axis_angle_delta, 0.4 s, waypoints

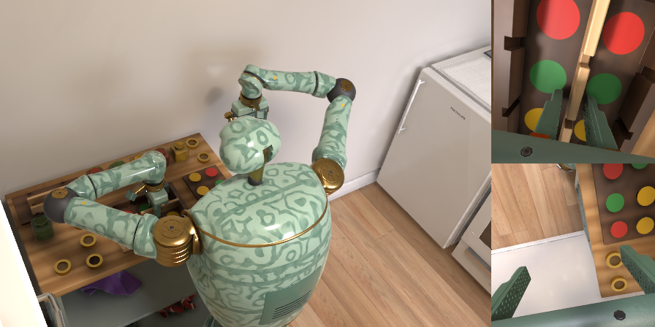R 431 -200 1065, 0 0 -100, 0 100 0, 110. L 382 160 895, 0 0 -100, 100 -1 0, 26. Base. Camera -627 591 2238, 56 -43 -71, -52 -85 10

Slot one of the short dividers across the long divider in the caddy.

right position: 0.0 0.0 0.0
left position: 0.0 0.0 1.3; rotation: -0.25 0.96 0.09 0.1
base: 0.0 0.0 0.0
